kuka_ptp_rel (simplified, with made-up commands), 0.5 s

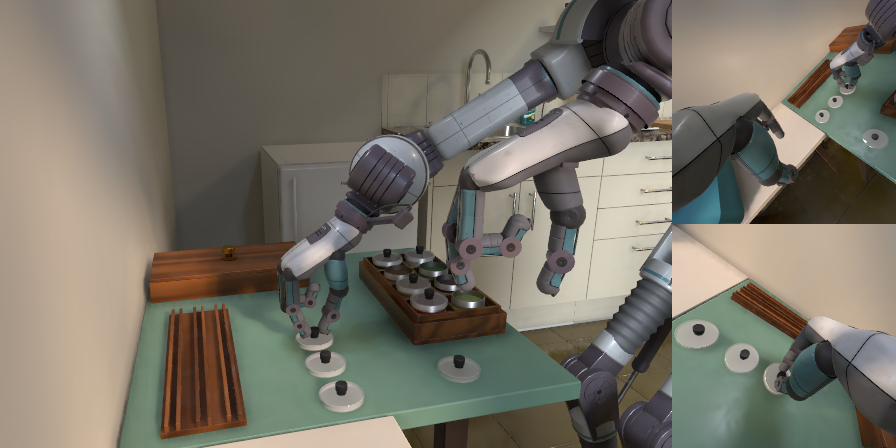R joints 82 17 -70 91 23 -82 65, 787 93 809, 1 0 -100, 100 1 1, 2, tips 21 40 153, 24 71 155, 9 54 90. L joints 59 76 -27 115 75 -64 12, 662 419 1003, 0 0 -100, -94 34 0, 36, tips 21 -19 153, 21 -97 155, 9 -55 92. Torso joints 443. Base. Camera 940 857 1196, -23 -93 -28, -97 25 -1

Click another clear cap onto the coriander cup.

R: PTP_REL {A1 2.07, A2 1.17, A3 2.24, A4 4.85, A5 2.49, A6 -5.18, A7 -0.65}
R: GRIP(0.0)
R: SET_index({index_x 0.0, index_y -1.1, index_z -0.3})
R: SET_middle({middle_x 0.0, middle_y 0.0, middle_z -6.1})
L: PTP_REL {A1 0.03, A2 0.03, A3 0.02, A4 0.08, A5 -0.02, A6 -0.03, A7 0.07}
L: GRIP(36.0)
